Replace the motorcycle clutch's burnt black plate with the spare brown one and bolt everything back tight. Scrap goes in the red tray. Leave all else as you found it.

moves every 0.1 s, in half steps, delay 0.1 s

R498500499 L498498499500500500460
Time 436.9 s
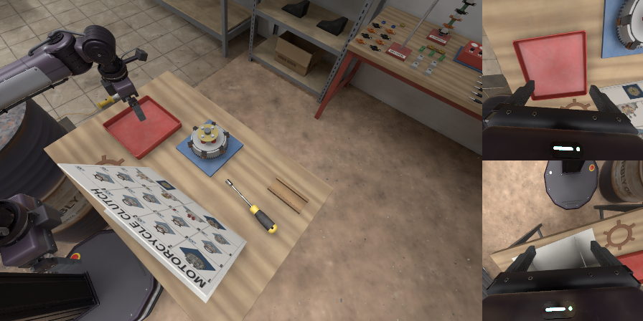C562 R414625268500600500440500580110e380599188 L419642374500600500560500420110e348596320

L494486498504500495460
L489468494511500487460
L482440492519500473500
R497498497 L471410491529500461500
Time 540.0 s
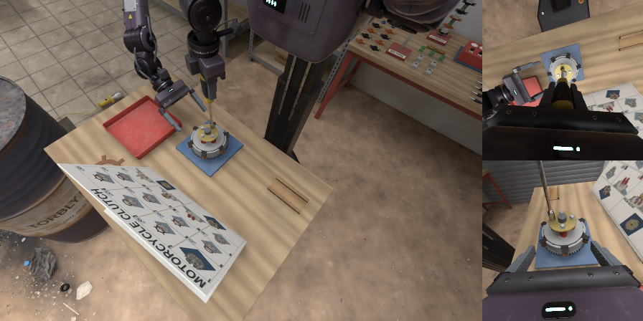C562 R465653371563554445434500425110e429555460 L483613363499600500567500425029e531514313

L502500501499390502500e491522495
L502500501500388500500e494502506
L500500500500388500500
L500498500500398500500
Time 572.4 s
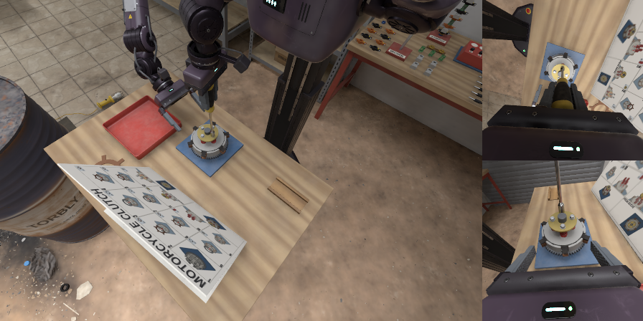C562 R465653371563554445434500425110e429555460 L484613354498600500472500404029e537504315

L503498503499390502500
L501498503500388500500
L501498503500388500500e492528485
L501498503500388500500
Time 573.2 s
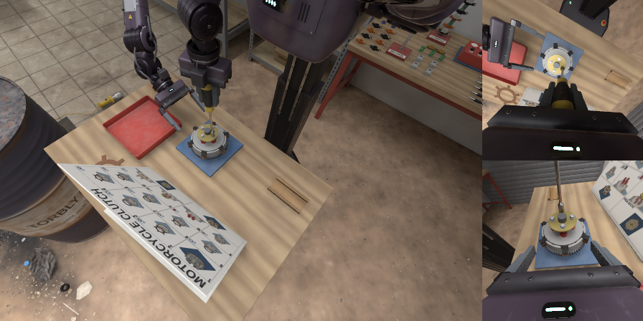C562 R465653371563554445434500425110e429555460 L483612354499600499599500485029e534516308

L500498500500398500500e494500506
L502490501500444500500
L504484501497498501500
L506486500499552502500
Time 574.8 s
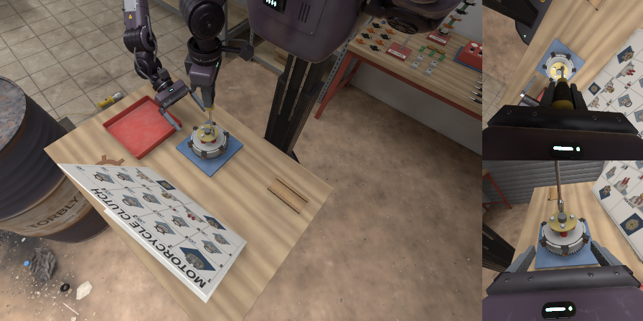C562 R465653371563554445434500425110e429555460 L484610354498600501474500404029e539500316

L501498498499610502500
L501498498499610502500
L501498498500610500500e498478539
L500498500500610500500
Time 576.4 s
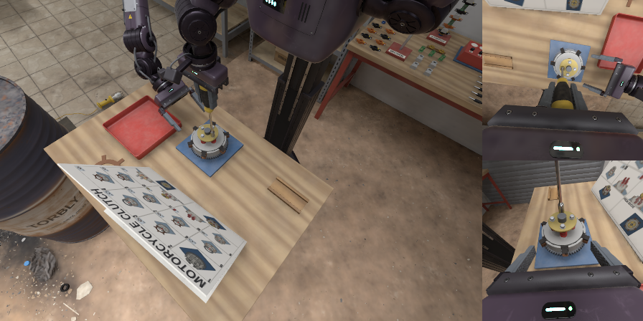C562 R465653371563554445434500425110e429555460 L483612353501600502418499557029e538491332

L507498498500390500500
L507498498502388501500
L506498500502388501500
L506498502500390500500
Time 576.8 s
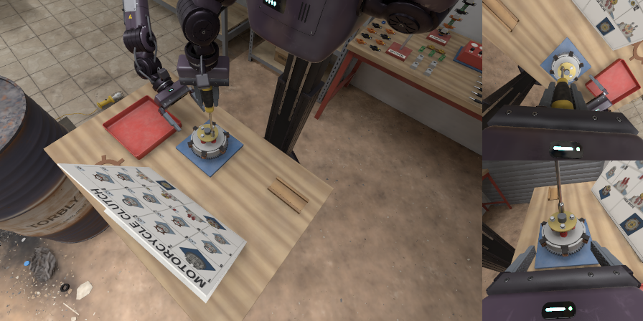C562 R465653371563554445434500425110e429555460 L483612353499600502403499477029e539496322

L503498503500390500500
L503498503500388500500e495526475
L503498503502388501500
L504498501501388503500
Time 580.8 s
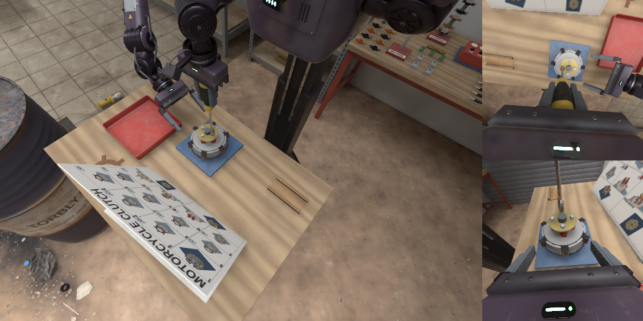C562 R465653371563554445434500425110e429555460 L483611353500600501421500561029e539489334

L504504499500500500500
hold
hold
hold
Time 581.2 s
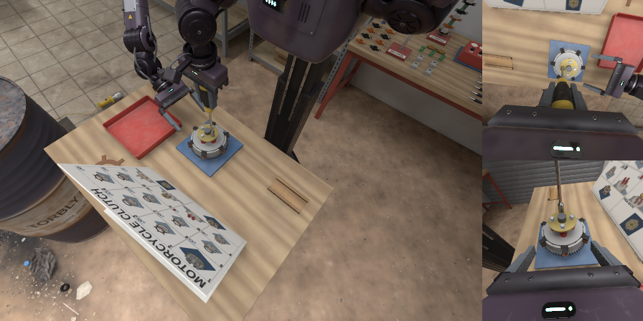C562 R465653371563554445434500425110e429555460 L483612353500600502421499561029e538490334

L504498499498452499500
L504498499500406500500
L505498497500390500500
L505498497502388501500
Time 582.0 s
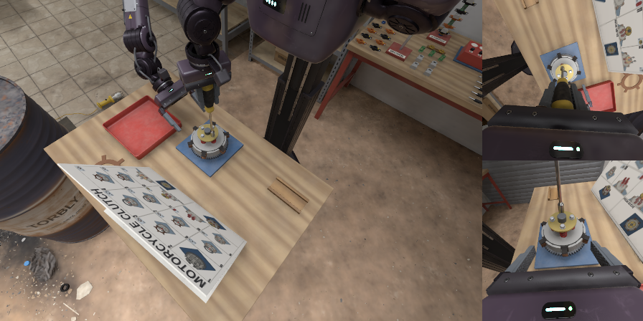C562 R465653371563554445434500425110e429555460 L484612353499600501420500440029e538499319

L504498501501388503500e495526475
L504498501501388503500
L503498503499390502500
L501498503500388500500
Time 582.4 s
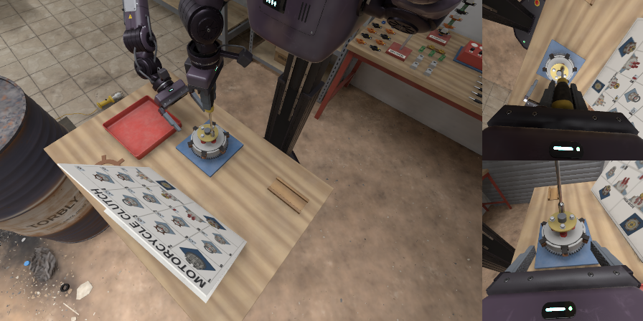C562 R465653371563554445434500425110e429555460 L484612353498600501483500402029e538503315

L501498503500388500500e490528486
L501498503500388500500
L501498503499388502500
L502498501499388502500e490528491
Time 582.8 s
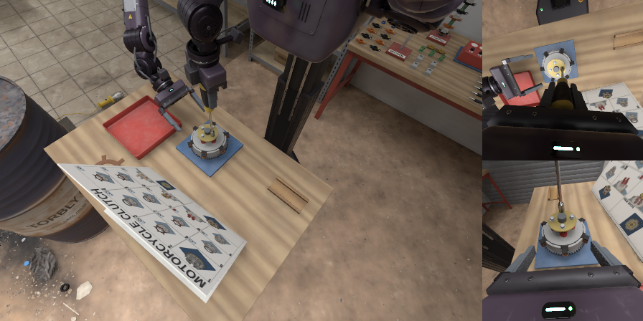C562 R465653371563554445434500425110e429555460 L484612354499600500570500429029e536511310

L500498500500388500500
L500498500500388500500
L500500500500388500500e492516499
L501500498498388499500e494500506
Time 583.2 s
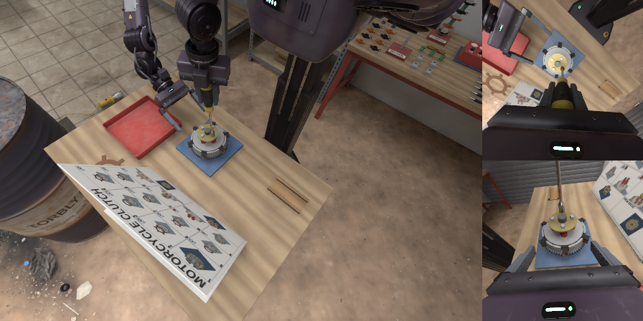C562 R465653371563554445434500425110e429555460 L483612354500600500600500507029e535516308

L503498499498390499500e495506503
L503496499498398499500e497500503
L503488499500442500500e501484509
L504478499500498500500
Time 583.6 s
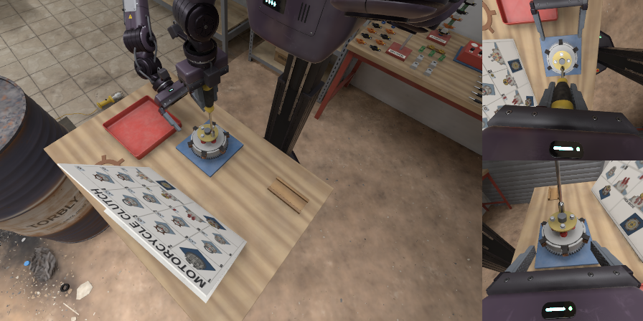C562 R465653371563554445434500425110e429555460 L483612354501600500567499574029e535515308

L506480502497556501500
L505486504499596502500
L505492504500614500500
L503496503498616499500
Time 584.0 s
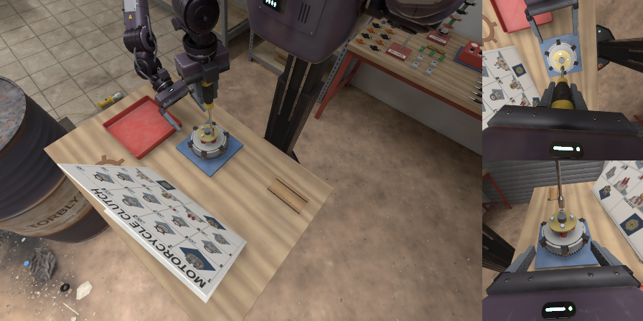C562 R465653371564554445434500425110e429555460 L483609354500600499590500544029e536511310

L499498504498616499500
L496498507500616500500
L495498509501616503500
L493498510501614503500e499472529
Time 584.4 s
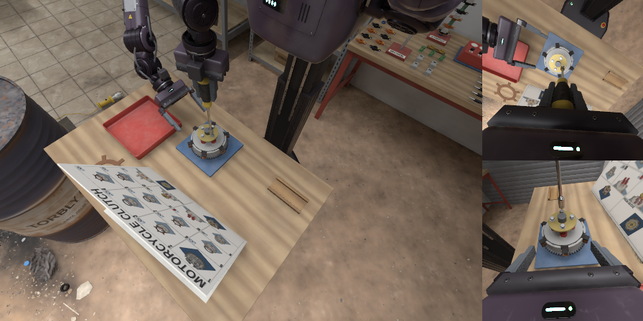C562 R465653371563554445434500425110e429555460 L482608356499600499586500448029e536505315

L491498510500616500500e494470538
L490498512498616499500e494474538
L488498513499616502500e494476538
L488498511499616502500
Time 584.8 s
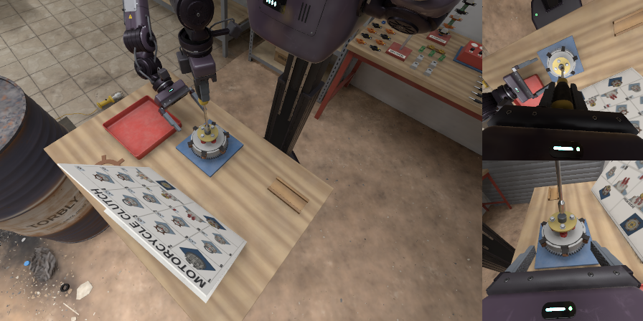C562 R465653371563554445434500425110e429555460 L479609358499600500514500401029e535498323

L489496509500616500500
L489496509500616500500
L491498510500616500500
L493498508499616502500e495492530
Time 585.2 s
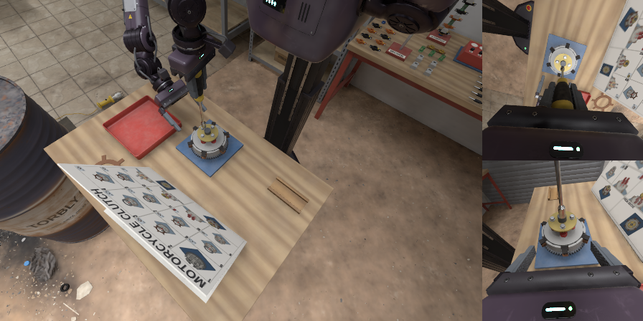C562 R465653371563554445434500425110e429555460 L476608360499600501432500426029e535494332

L494498504499616502500e493504508
L497500501500616500500e490510499
L499510502500616500500e485518495
L502518501500608500500e480524489
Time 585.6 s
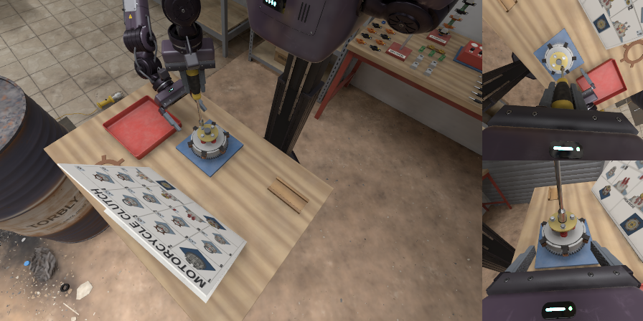C562 R465653371563554445434500425110e429555460 L474609361499600502400499506029e533495332

L502516501500566500500e483524488
L502508501e488518490
L504504501500494500500e492514491
L504502501500480500500
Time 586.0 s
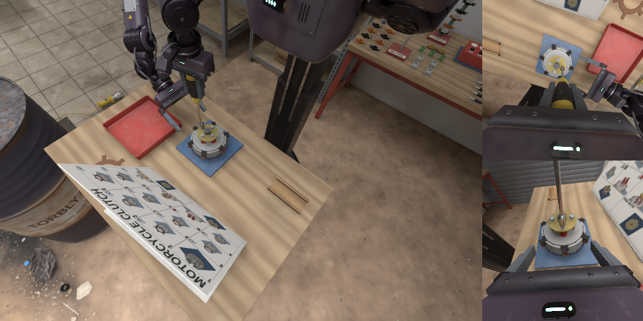C562 R465653371564554445434500425110e429555460 L474612361500600502410499544029e531499330

L504504501500476500500
L504504499500476500500
hold
hold
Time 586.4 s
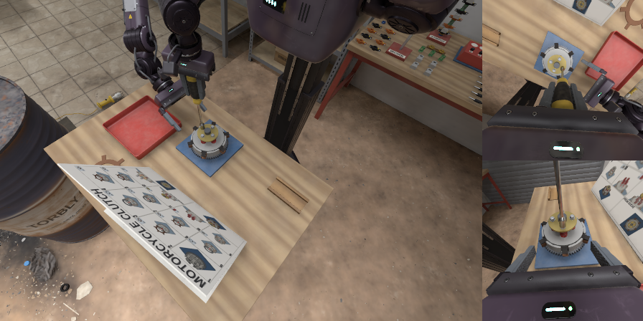C562 R465653371563554445434500425110e429555460 L474613361500600501404500529029e530500328

L504498501
hold
L504498501500492500500
L504498501500452500500
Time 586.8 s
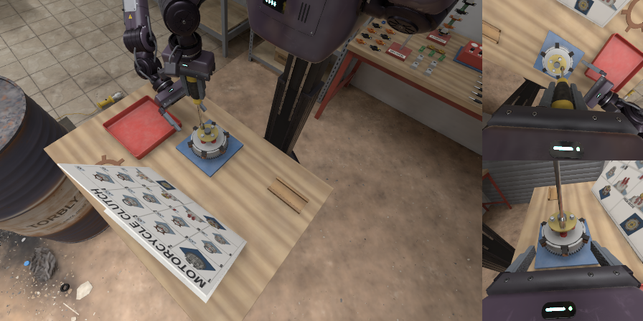C562 R465653371563554445434500425110e429555460 L474613361500600501403500526029e530500328

L506498500500410500500
L506498500502392501500
L504498499502390501500
L504498501502390501500
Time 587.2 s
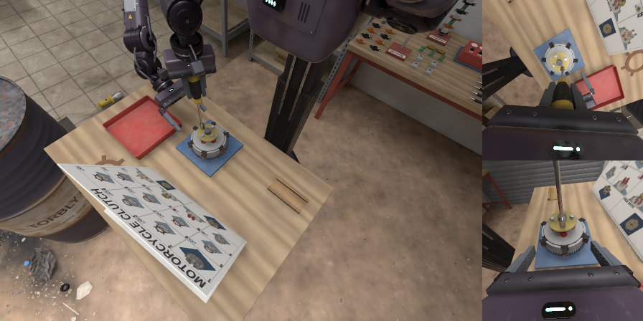C562 R465653371563554445434500425110e429555460 L474613361499600501411500454029e530506322

L504498501502390501500
L504498501500390500500
L503498503500390500500e492528487
L504498501499390502500
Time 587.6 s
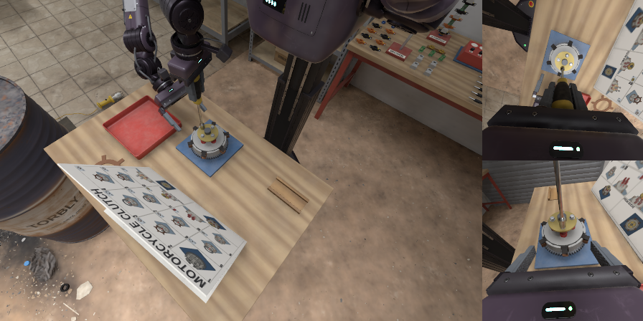C562 R465653371563554445434500425110e429555460 L475613361499600501465500406029e529512318

L504498501499390502500
L502498501499390502500
L502498501500390500500e493514502
L500498500500390500500e494504506
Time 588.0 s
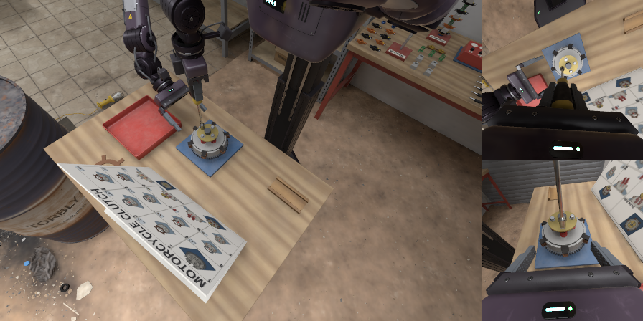C562 R465653371563554445434500425110e429555460 L475613362499600500546501411029e527518314

L501498503497390501500e493500510
L502498501497390501500e493500510
L502498501498392499500e494494511
L501498498500390500500e494502506
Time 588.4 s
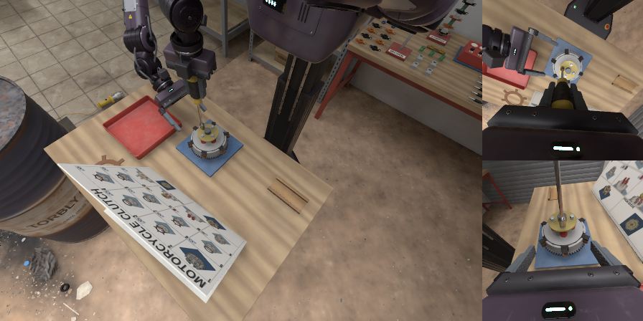C562 R465653371563554445434500425110e429555460 L474613362500600500597500475029e527519315

L503498499500390500500e496498507
L503498499498390499500
L503498499498390499500e496500507
L503498499498390499500e498494508
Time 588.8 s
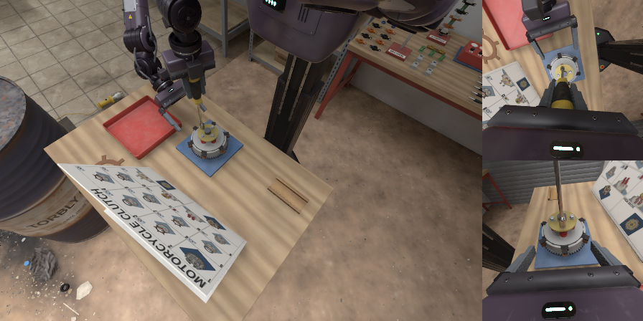C562 R465653371564554445434500425110e429555460 L474613362501600500577499564029e527519315

L503498499500390500500e498496506
L503498499500390500500
L503498499500400500500
L503490499500446500500
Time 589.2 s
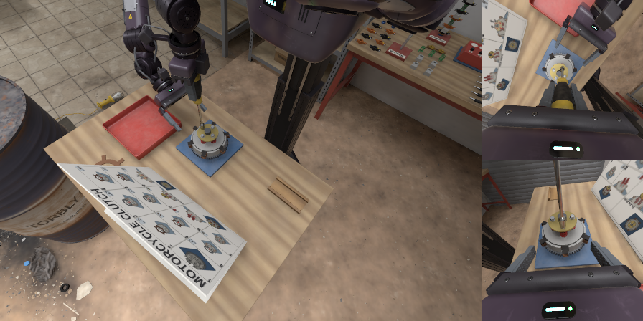C562 R465653371563554445434500425110e429555460 L474613362501600501516499599029e527520315

L504484499500500500500
L504486501497556501500
L505494504497596501500
L505498504500610500500
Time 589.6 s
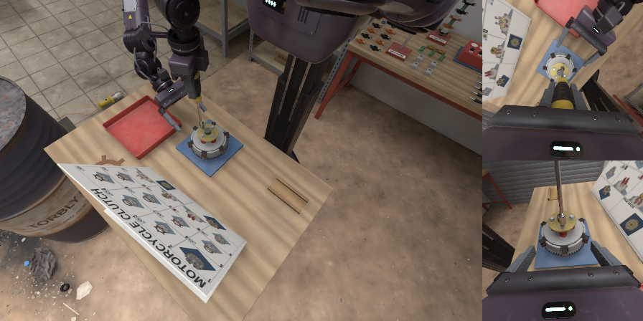C562 R465653371563554445434500425110e429555460 L474611362500600499540500592029e527518315

L506498502500612500500
L504498499500614500500e504466520
L504498499500616500500
L506498500499614502500
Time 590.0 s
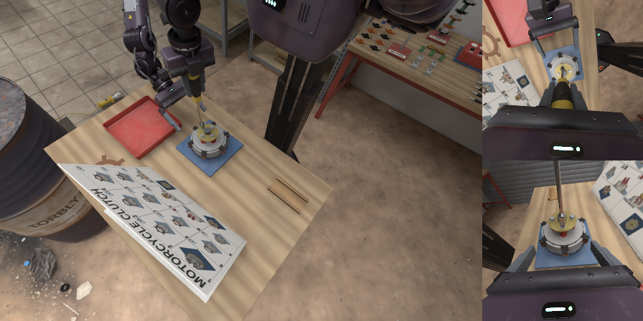C562 R465653371563554445434500425110e429555460 L474611362500600499592500539029e528513318

L506498502499614502500e505468523
L504498499500614500500
L504498499498614499500
L504498499499614502500e508468528
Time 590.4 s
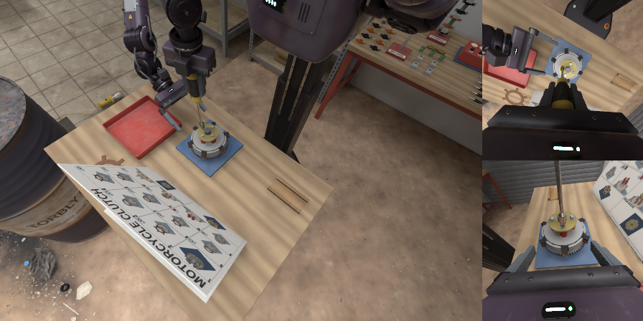C562 R465653371563554445434500425110e429555460 L474611362499600499584500445029e530505324

L504498499499614502500
L504498499500614500500
L505498497500614500500
L503498497499614502500
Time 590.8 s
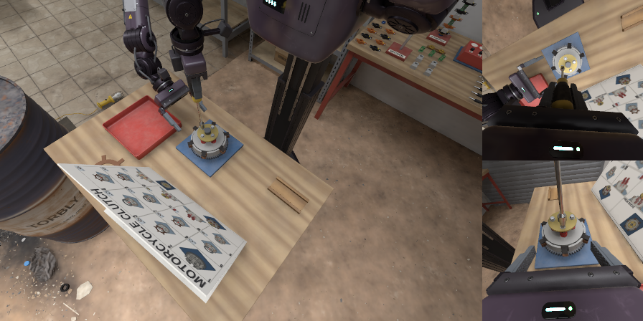C562 R465653371564554445434500425110e429555460 L475611362499600500523500403029e531500328

L503498499500614500500e502486521
L504498499500614500500e498498508
L503498499500614500500e497500503
L503500499500614500500e497502501
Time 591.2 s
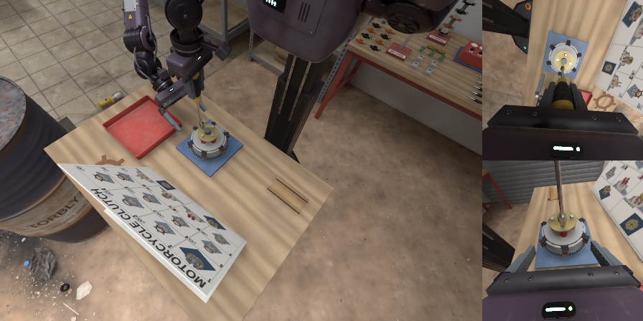C562 R465653371563554445434500425110e429555460 L475611361499600501432500427029e532496332

L501498498500616500500e496506501
L502498501500616500500e496506499
L502498501499614502500e495504503
L502498501499614502500e494506500
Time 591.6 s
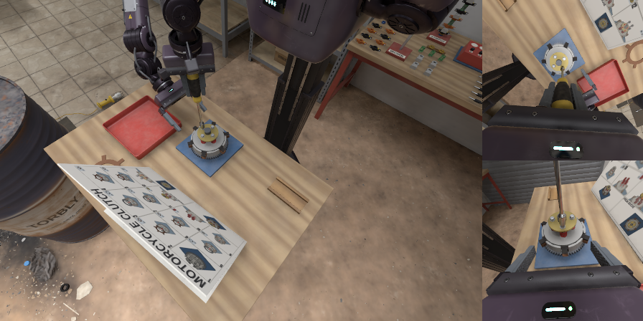C562 R465653371563554445434500425110e429555460 L474611361499600501400499505029e532496332

L502498501500606500500e493510496
L502500501500566500500
L502500501500522500500e494508498
L504502501500504500500
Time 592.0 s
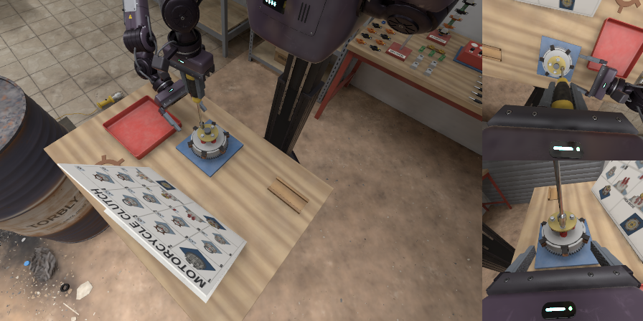C562 R465653371563554445434500425110e429555460 L474611361500600501415499553029e532497331

L504504501
L504506499
L504504499
L504502499
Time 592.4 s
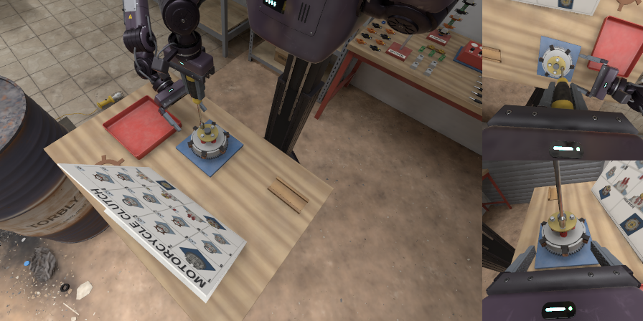C562 R465653371563554445434500425110e429555460 L474613361500600502416499554029e531498331

hold
hold
L502498501498500499500
hold
hold
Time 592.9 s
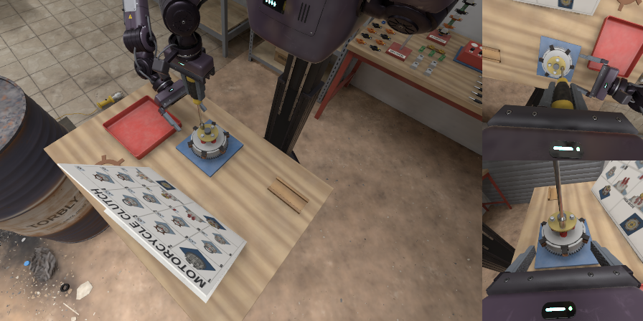C562 R465653371563554445434500425110e429555460 L474613361500600502416499554029e531499331

L504498499499452502500
L507498498499402502500
L505498497500386500500
L504498499502386501500
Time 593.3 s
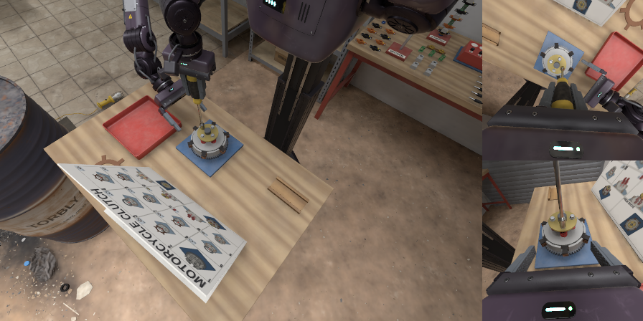C562 R465653371563554445434500425110e429555460 L474613361499600501402499520029e531501327

L504498501500386500500
L506498502500386500500
L504498501501384503500
L504498501501384503500
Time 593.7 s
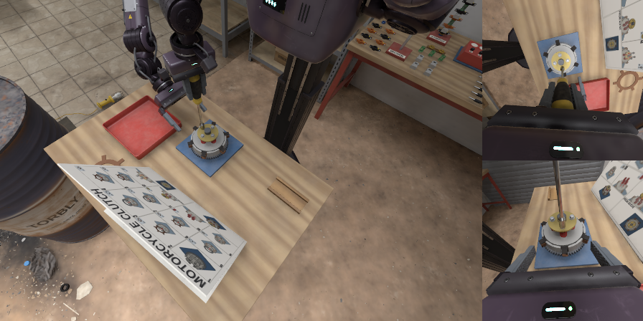C562 R465653371563554445434500425110e429555460 L475613361499600501429500430029e529510319

L502498501499384502500e492530485
L501498503499384502500
L501498503499384502500
L502500501499386502500e492528491
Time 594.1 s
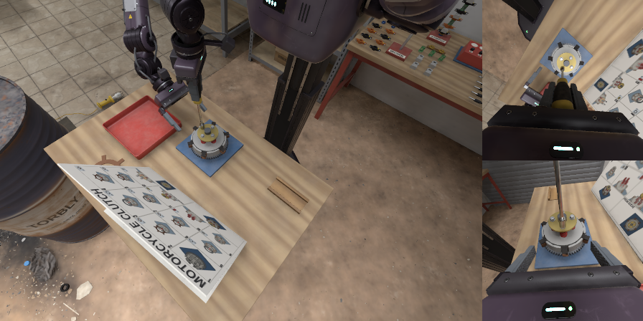C562 R465653371563554445434500425110e429555460 L475613362499600500509500400029e528517315

L502500501499386502500e493510502
L502498501499384502500e494502506
L501498503497384501500e494496511
L502498501497384501500e493500508
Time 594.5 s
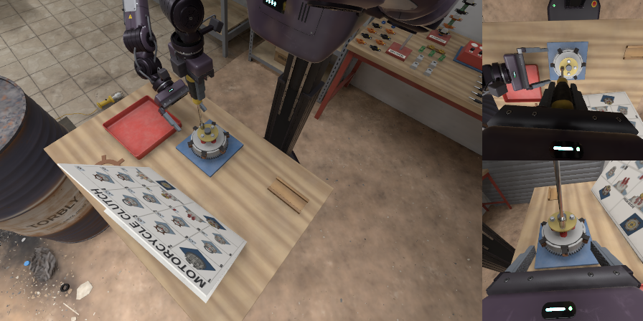C562 R465653371563554445434500425110e429555460 L475613362499600500576500435029e527519315

L500498500497384501500e494502506
L501498498500384500500e496498507
L501498498499384502500e498498506
L503498499497386501500e498494508
